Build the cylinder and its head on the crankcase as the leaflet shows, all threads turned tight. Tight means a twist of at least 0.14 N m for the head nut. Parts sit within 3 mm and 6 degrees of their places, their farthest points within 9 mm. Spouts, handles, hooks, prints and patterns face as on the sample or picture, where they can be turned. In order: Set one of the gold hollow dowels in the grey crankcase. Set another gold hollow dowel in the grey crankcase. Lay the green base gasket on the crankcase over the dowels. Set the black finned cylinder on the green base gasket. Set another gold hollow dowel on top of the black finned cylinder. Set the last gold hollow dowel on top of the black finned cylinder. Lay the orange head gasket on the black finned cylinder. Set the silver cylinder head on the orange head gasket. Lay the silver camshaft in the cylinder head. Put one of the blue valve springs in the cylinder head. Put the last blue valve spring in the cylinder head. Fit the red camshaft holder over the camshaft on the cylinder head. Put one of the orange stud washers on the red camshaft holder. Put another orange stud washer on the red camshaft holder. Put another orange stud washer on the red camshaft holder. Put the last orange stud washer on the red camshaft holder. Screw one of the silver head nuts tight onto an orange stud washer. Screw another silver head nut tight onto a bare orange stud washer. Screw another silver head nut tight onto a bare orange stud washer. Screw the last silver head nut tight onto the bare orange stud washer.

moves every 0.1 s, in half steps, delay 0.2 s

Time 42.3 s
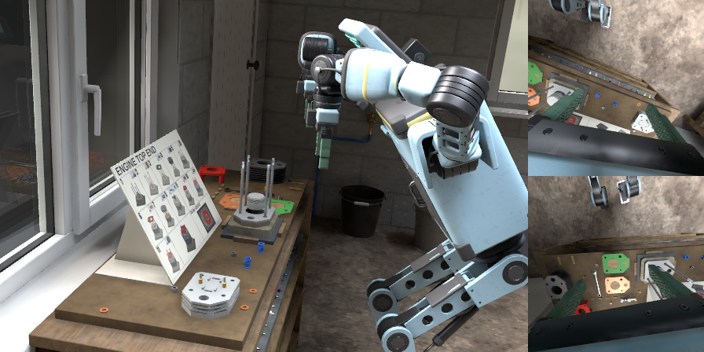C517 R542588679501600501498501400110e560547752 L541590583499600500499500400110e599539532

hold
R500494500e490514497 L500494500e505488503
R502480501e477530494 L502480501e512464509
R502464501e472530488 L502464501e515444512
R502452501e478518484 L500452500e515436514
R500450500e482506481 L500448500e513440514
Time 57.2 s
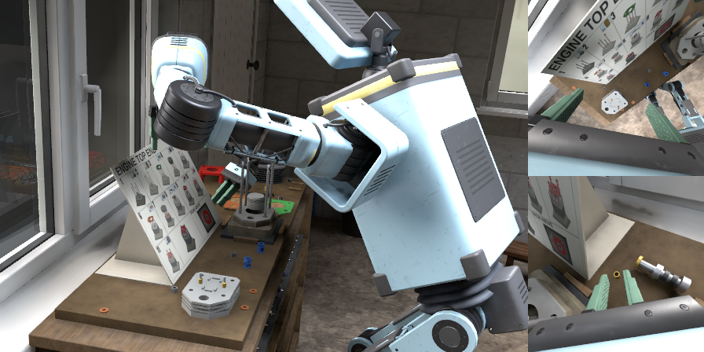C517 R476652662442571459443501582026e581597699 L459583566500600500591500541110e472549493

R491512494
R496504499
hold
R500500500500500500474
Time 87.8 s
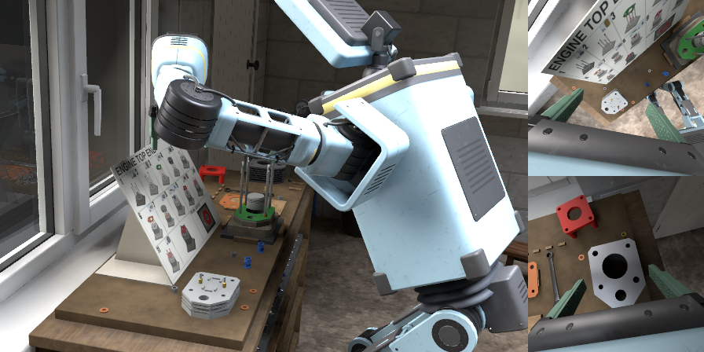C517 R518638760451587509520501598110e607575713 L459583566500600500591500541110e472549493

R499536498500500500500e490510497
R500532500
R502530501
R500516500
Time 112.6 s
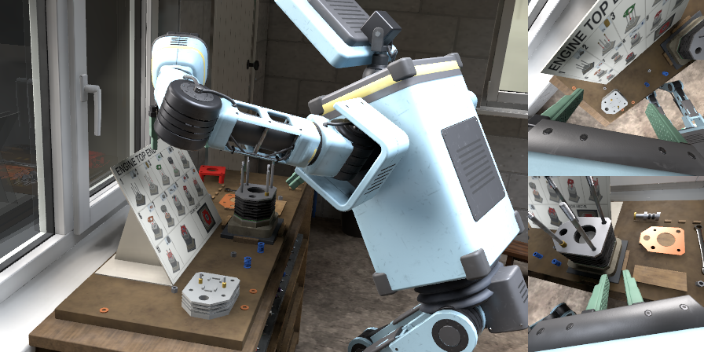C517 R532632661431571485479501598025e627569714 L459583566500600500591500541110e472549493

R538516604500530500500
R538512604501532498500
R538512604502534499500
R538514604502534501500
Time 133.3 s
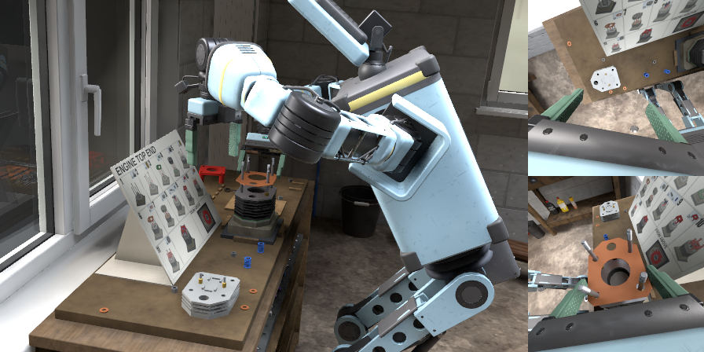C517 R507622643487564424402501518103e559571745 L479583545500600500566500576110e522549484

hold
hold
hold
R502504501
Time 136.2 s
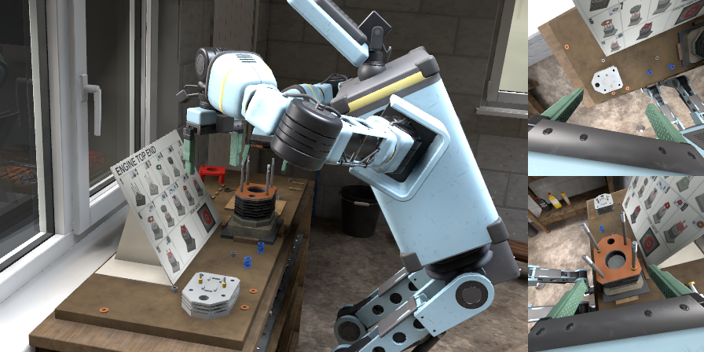C517 R511619657482568429403501525110e573570750 L479590543500600500574500567110e523553482

R541470602521526491500 L503594472502548501500e527528478
R541470600522526489500 L501592471500548500500
R543470601520526487500 L501594471500546500500
R541470600520526487500 L503592474501546502500
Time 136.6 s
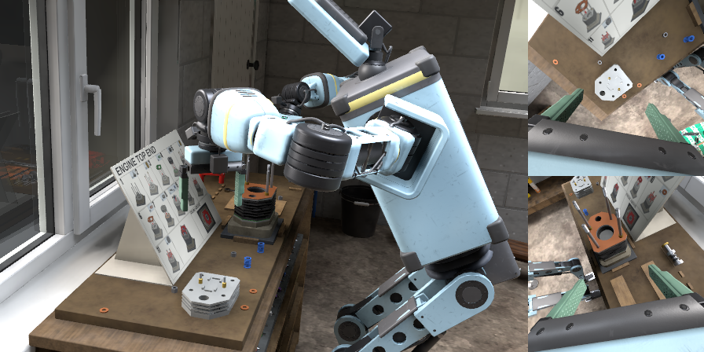C517 R520613678474579445410500544110e595567754 L480610537500600500592500538110e529560477

R543470601520526487500 L503592474501546502500
R543468601519526484500 L503590474500546500500
R538472589514524485500e538514491 L502580476500540500500e507512498
R528480566511518489500 L501558482500530500500e505508497
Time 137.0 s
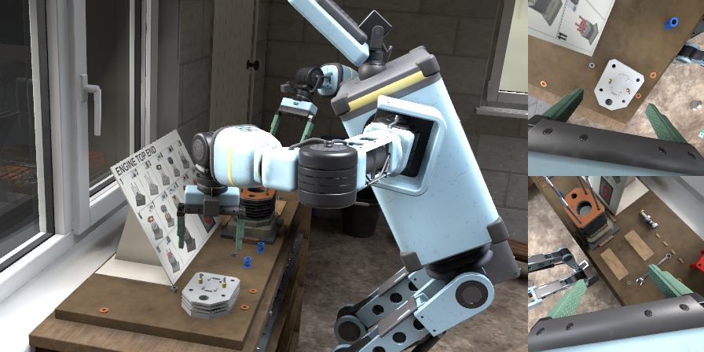C517 R529606700472589464420500561110e612568753 L481631531500600500600500503110e533567474

R518488542508510492500 L499534489499518502500
R507494519 L499514496
hold
hold
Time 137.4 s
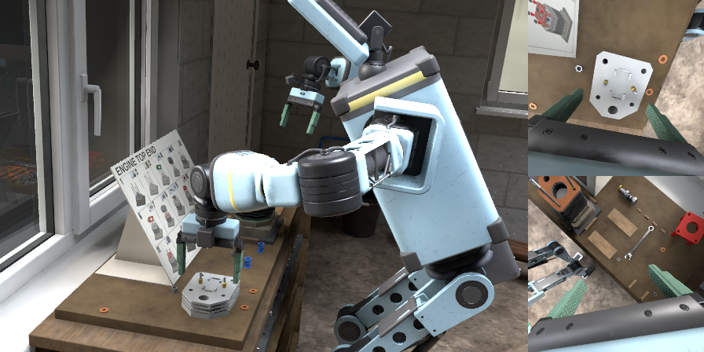C517 R535601715476594475430500571110e619570751 L481644527500600500598500480110e533570474

hold
L502518499502500499500
L504536499
L502538499
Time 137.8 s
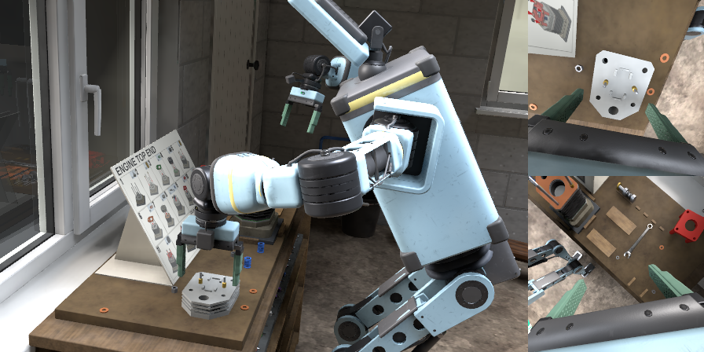C517 R536601715476594476430501571110e619570752 L481645527499600500598501479110e534570474

L501534498
L500530500
L502528501
L500518500
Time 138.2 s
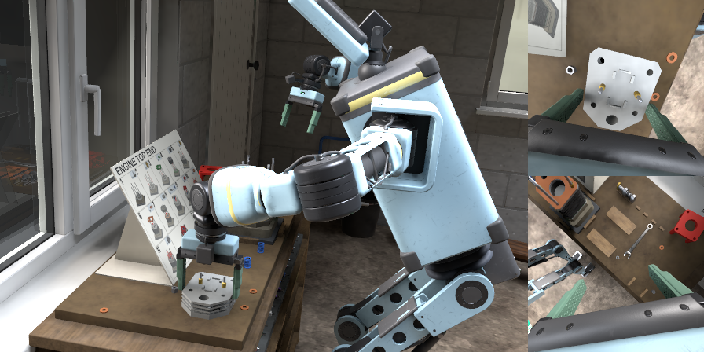C517 R536601715476594476430501571110e619570752 L482653526500600501598500479110e533572474

hold
hold
L500498500500500500460
L500498500500500500460
L500500500500500500460
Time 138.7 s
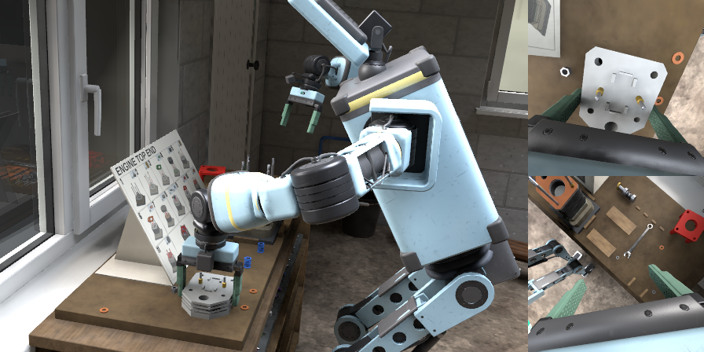C517 R536601715476594476430501571110e619570752 L482657526500600501598500479110e532573475

hold
L500500500500500500460
L500500500500500500490
L500500500500500500490
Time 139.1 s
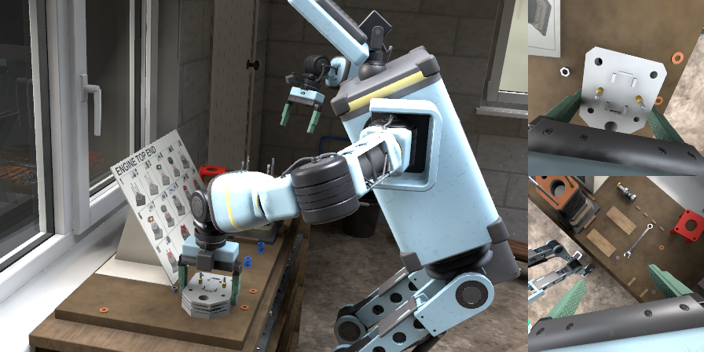C517 R536601715476594476430501571110e619570752 L482656526500600501598500479104e532573475

L500500500500500500490
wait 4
L501476502
L504452509
L511434534
L526424559
L534424575e475480516
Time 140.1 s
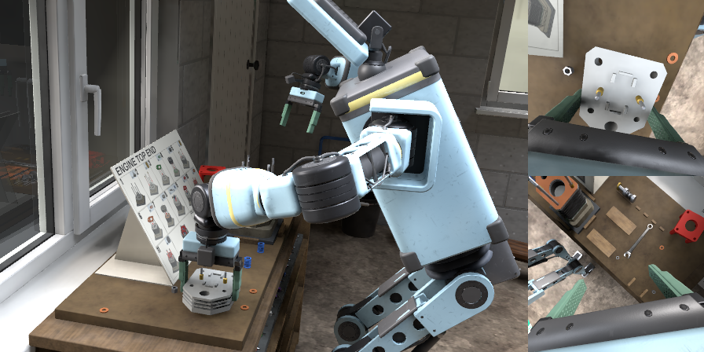C517 R535601715476594476430501571110e619570752 L482652527500600500598500479104e533572474

L534430580500498500500e465474522
L536434580
L536434580
L538434581
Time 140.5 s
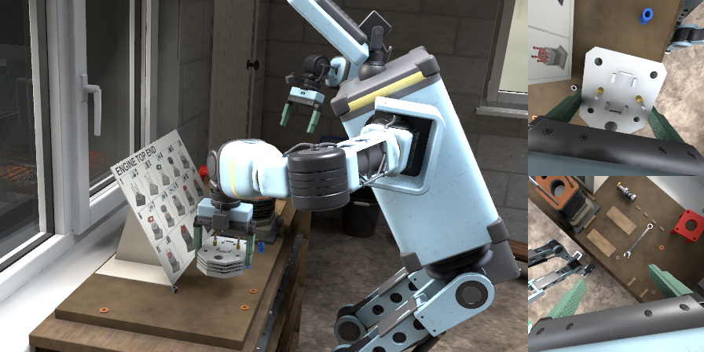C517 R536601715476594476430501571110e619570752 L488638542500600500598500480104e528568477

L536434582
L536434582e447466552
L536434582e449458557
L536436580e451458567
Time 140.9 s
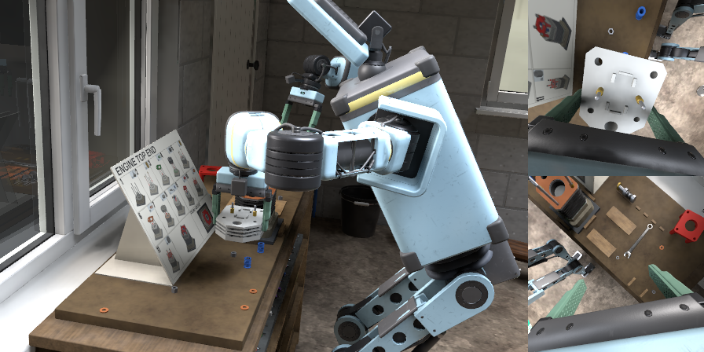C517 R535601715476594476430501571110e619570752 L496624560500600500598500481104e517563486

L536436580e455456569
L533438586502498501500e457452582
L529442591e461450591
L526454596e464458594
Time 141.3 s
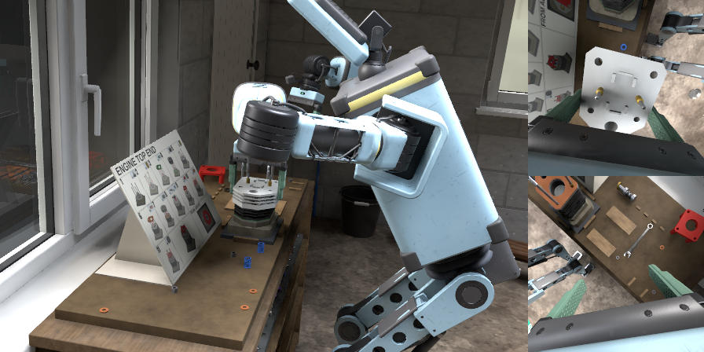C517 R536601715476594476430501571110e619570752 L504611578500600500598500480104e506554501

L523466599e469468601
L517476604e475474609
L513486607502498499500e481484609
L508492608e488488605
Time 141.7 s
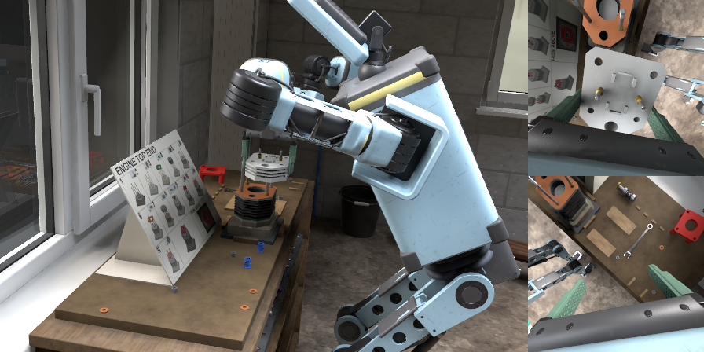C517 R535601715476594476430501571110e619570752 L510601599500600501598500482104e498545522

L507494603e495492602
L504496584e500496583
L503496559e502498552
L500496529e501502525
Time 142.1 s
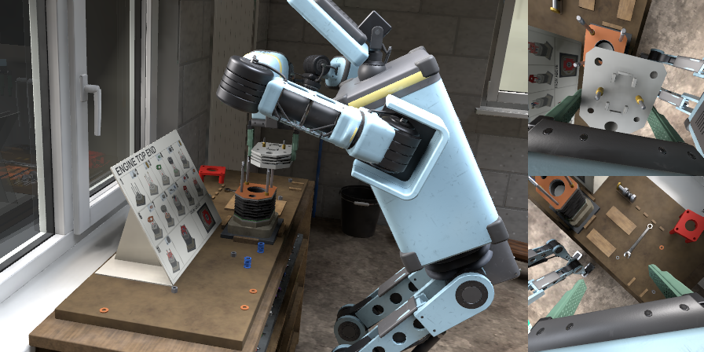C517 R535601715476594476430501571110e619570752 L513600622501600501598499482104e495542547

Le500502506
hold
hold
L500494500
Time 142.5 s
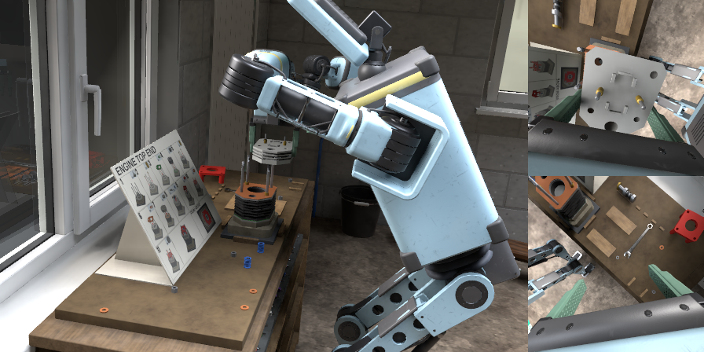C517 R535601715476594476430501571110e619570752 L513600630500600501598500482104e495542555

hold
L488494505
L468494512
L454494519
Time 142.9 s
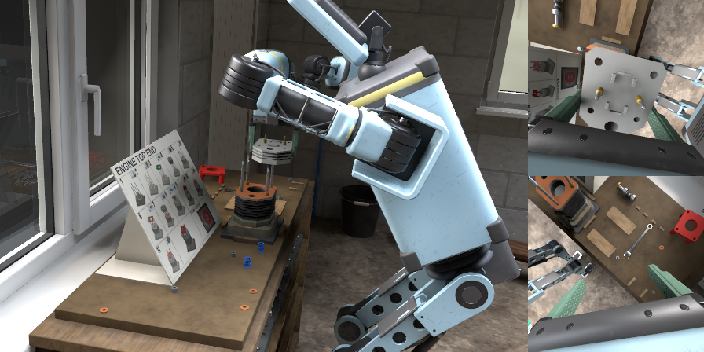C517 R535601715476594476430501571110e619570752 L513600630500600502598500482104e495542554

L454494519
L465494513
hold
L498494501
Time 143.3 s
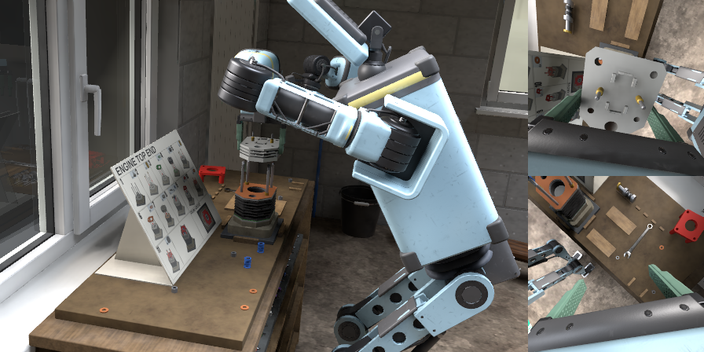C517 R535601715476594476430501571110e619570752 L503600634501600501598500483104e495544556

hold
hold
L502506501e500500500
L502518501e498506499
L502520501e498506499
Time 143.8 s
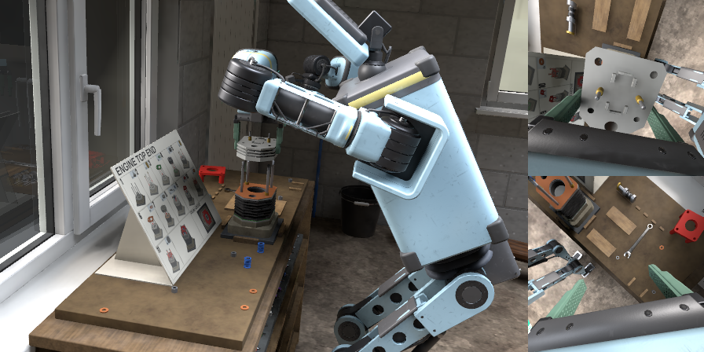C517 R535601715476594476430501571110e619570752 L502600634500600502598500482104e495544557

L502516501
L502514501
L500514500
hold
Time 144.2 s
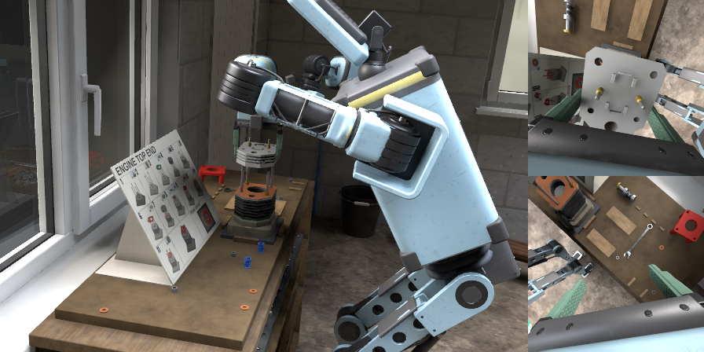C517 R535601715476594476430501571110e619570752 L503605634500600502598500482104e494546557

hold
hold
hold
L500518500
L500542500
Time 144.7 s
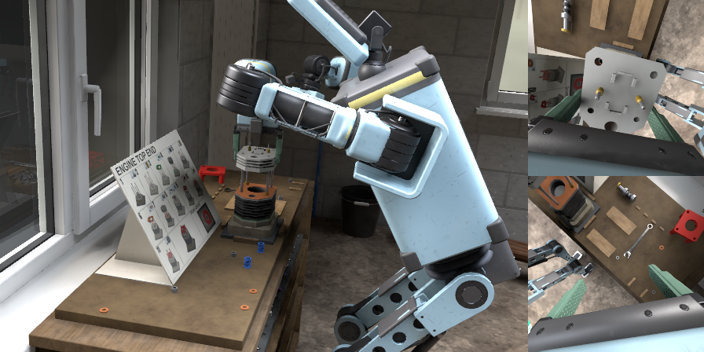C517 R535601715476594476430501571110e619570752 L502607634500600501598500482104e494547557

L500552500
L500546500
L500538500
L500530500
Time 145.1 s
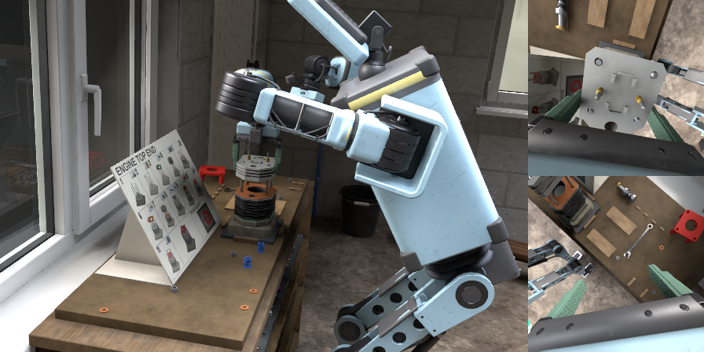C517 R535601715476594476430501571110e619570752 L502615634500600501598500482104e493551557

L502514501
hold
hold
hold
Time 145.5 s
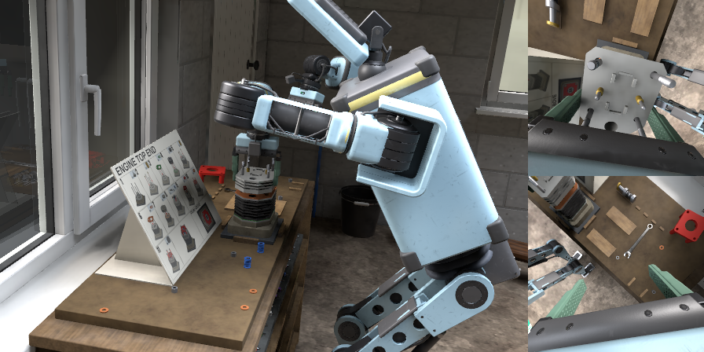C517 R535601715476594476430501571110e619570752 L502623634500600501598500482104e492556558

L500494500
hold
L502496499
L502498499502500501500
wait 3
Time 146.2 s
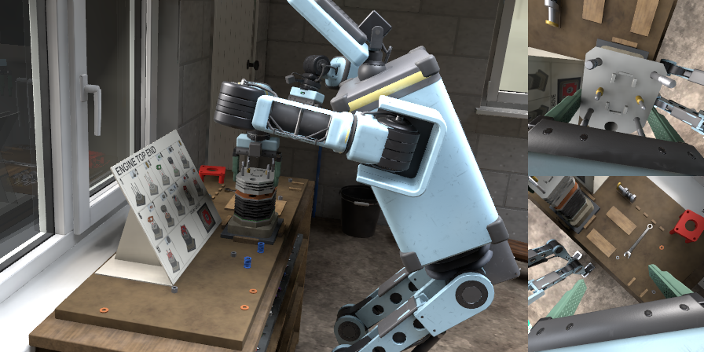C517 R535601715476594476430501571110e619570752 L503623634500600502598500482104e492556558

L502502501
L502508501
L500510500
L500510500
hold
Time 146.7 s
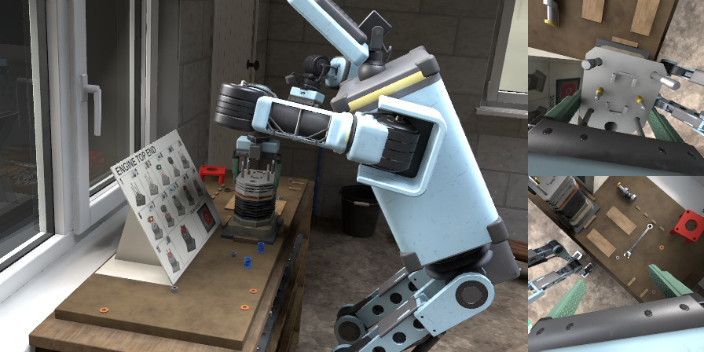C517 R535601715476594476430501571110e619570752 L503625634500600502598500482104e492557558

L502504501502502501500
hold
hold
R482512491502496499460 L500498500
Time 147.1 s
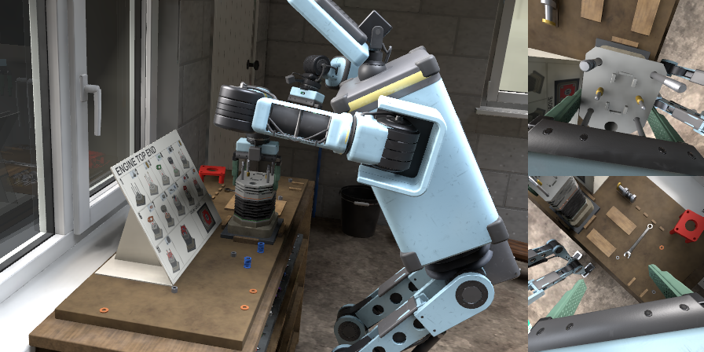C517 R536601715476594476430501571110e619570752 L503626634500600502598500482104e492558558

R460526479505490497460 L500500500502500501510
R439540467506486493460
R426548461508482494460 L500494500
R422550458508480494466 L500474500
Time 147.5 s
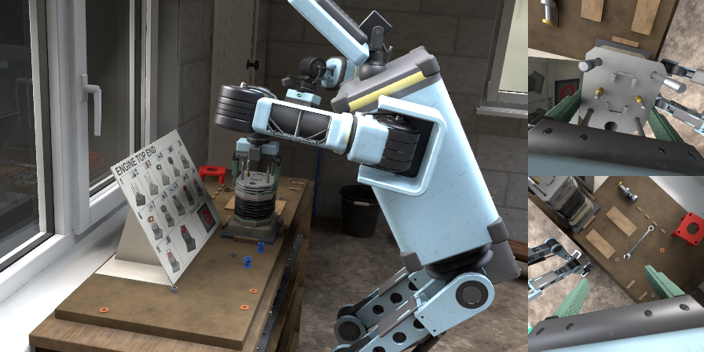C517 R531604713478595477427500568090e613569753 L503626634500600502598500482104e492558558

R420550458510480494500 L498452493e503470488
R423550456510480494500 L491442462e502462455
R421550456510480494500e386492476 L486460428e500476421
R418552457509480496500e389494468 L482470406e502486401
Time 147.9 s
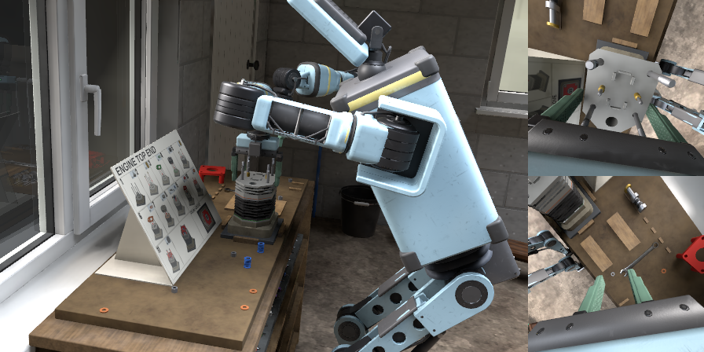C517 R515615705487597480418501557041e588565754 L502621634500600502598501482110e492554557

R418548459509480496500 L478474397e510484395
R420550460511480497500 L479476395
R420550458511480497500 L479476395
R420552460511480497500 L479476395
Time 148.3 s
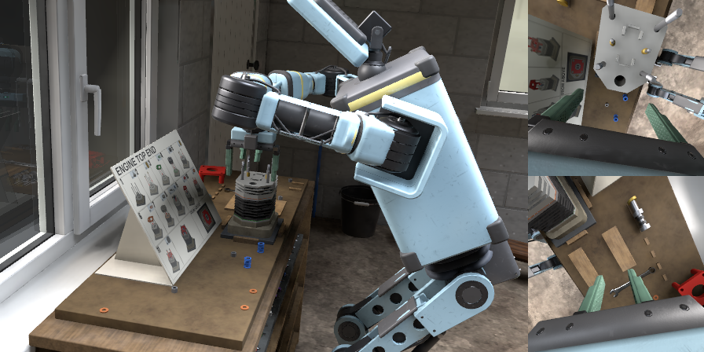C517 R497626695494599485410501544041e563564747 L499614615500600503598501482110e493550537

R420550460511482497500 L479476395
R422550460511482499500 L478476397498500499500e544498404
R425546463511480499500 L478474397
R437536471508484500500 L478474397
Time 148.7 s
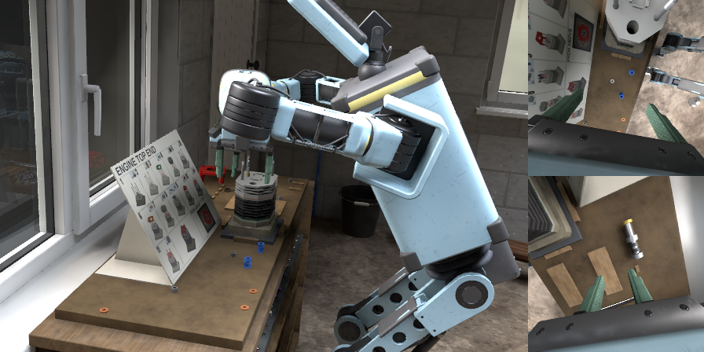C517 R480638686499600493405501530041e542568733 L494608592500600503598501482110e500550513

R456526480506490500500 L478476397
R477514492 L479476395
R494504498 L480476397e563508434
L478474397
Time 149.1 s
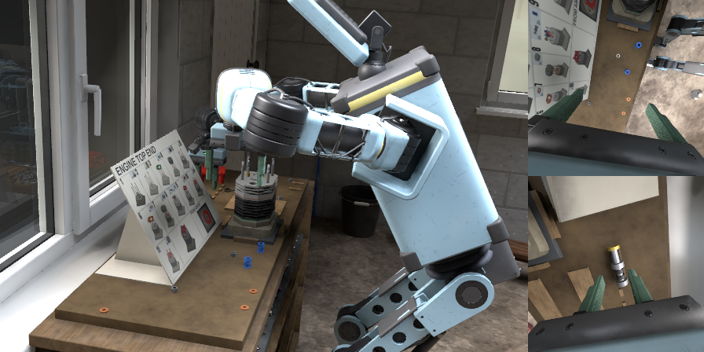C517 R466646680501600499402501519041e529572718 L489603568500600503598501482110e512552493

L480476397498498499500
L491482394498486499500
L509490399498468501500
L536504419499446502500
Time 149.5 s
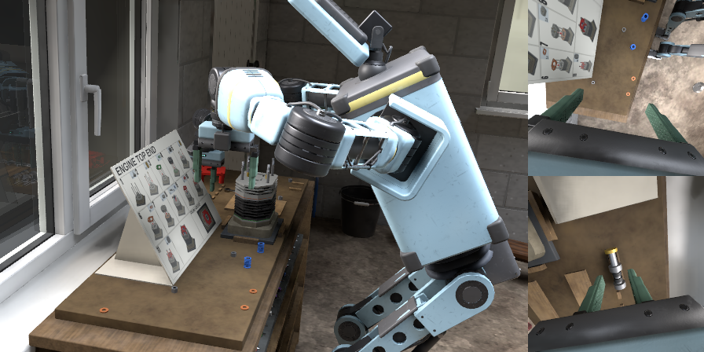C517 R465647679500600500402500518041e529573717 L485597545500600502598500482110e526555480

L559518443500430500500
L558522468498436499500
L543518487498452499500
L524510496498474499500
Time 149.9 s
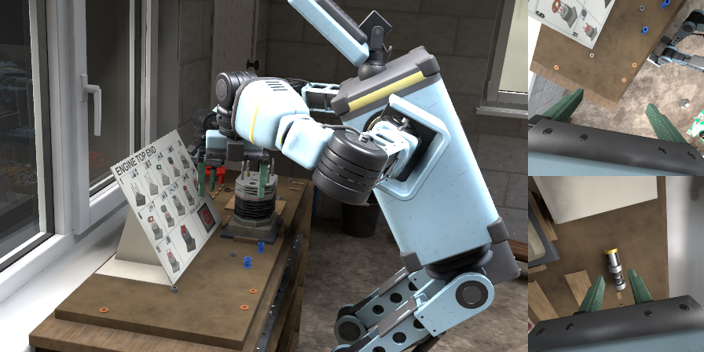C517 R465646679500600500402500518041e529573718 L492598527499600502598500520110e542562470

hold
L500502500500500500500
hold
R500504500 L500500500
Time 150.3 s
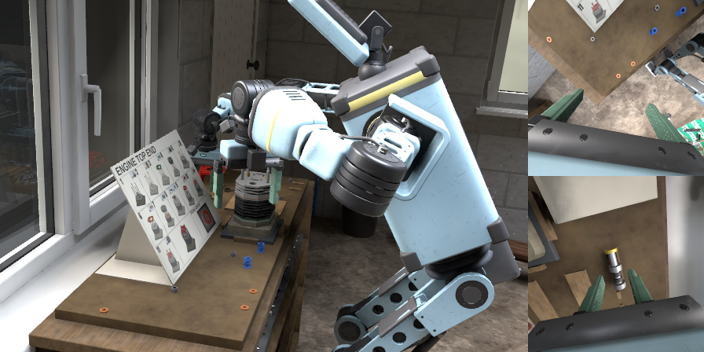C517 R465646680500600500402500518041e529573718 L499600525499600501591501541110e548564468

R500520500
R502538501
R502542501
R500536500500498500500
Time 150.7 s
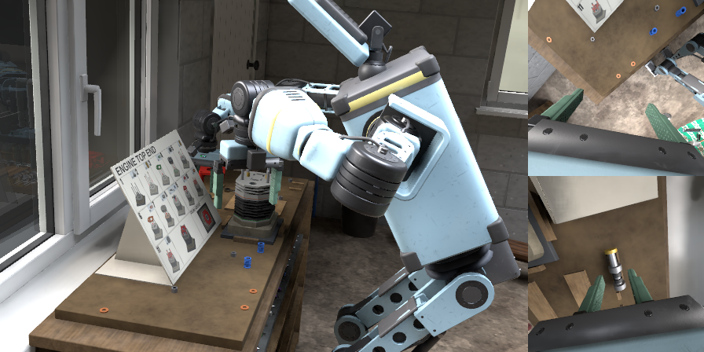C517 R465648679500600500402500518041e529574717 L499600525498600501591501541110e548565468

R500530500
R500528500
R500516500
hold
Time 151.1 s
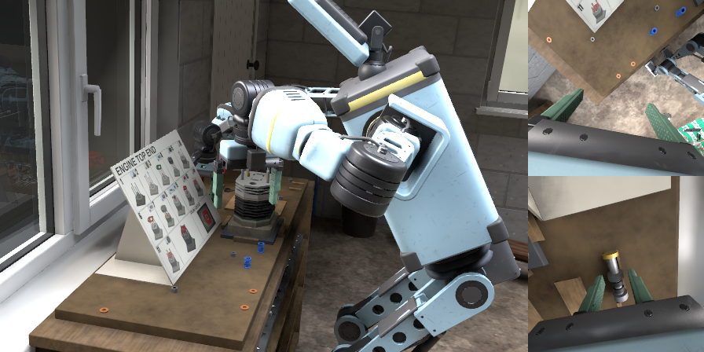C517 R466656680501600500402501518041e528578716 L498600525498600501591501541110e548565468

hold
R500500500500500500460
R500500500500500500460
R500500500500500500460
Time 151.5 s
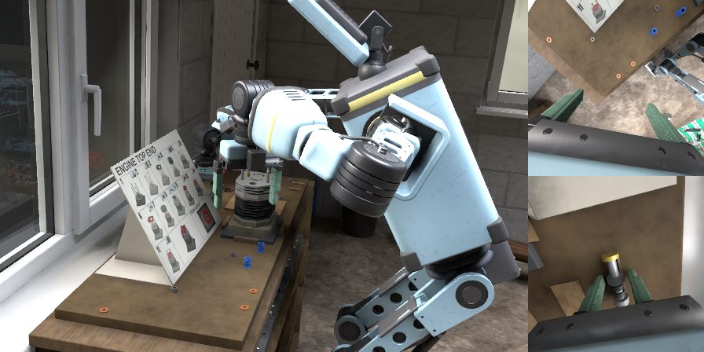C517 R466658680501600500402501518041e528579716 L498600525498600501591501541110e548565468

R500500500500500500472
hold
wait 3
R500474500
R506448502
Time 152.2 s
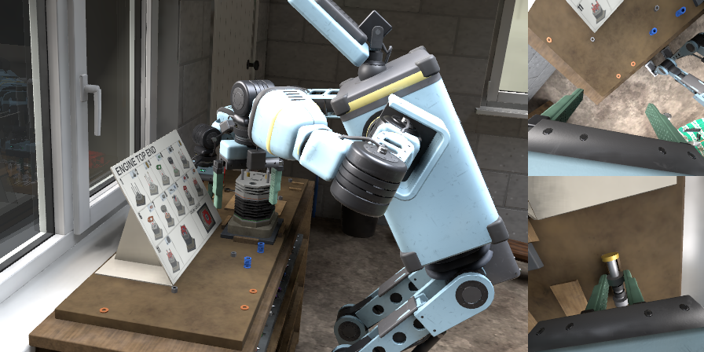C517 R466659680501600500402501518027e528579716 L498600525498600501591501541110e548565468

R524428504e518454532
R546418506e531448546
R558412507e538448550
R564412509e543452549
